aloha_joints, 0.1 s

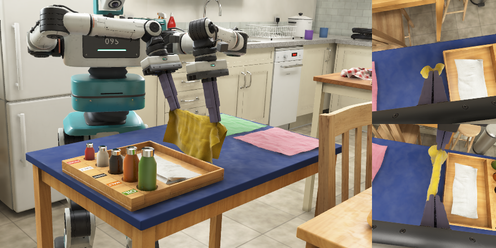R joints 107 -4 -93 95 -102 76 77, 435 155 156, 44 21 -87, 44 -90 0, 2. L joints 95 35 -83 81 77 -96 -109, 595 232 154, 25 12 -96, 44 -90 0, 1. Torso joints 244. Base. Camera 1788 -244 480, -92 30 -26, 30 95 3
[1.662, 0.611, -1.443, 1.422, 1.346, -1.671, -1.905, 0.01, 1.861, -0.073, -1.624, 1.660, -1.785, 1.334, 1.343, 0.01, 0.244, 0.000, 0.000, 0.000]

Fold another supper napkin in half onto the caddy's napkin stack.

[1.661, 0.616, -1.442, 1.426, 1.345, -1.669, -1.906, 0.00, 1.863, -0.078, -1.624, 1.656, -1.783, 1.337, 1.344, 0.01, 0.244, 0.000, 0.000, -0.008]
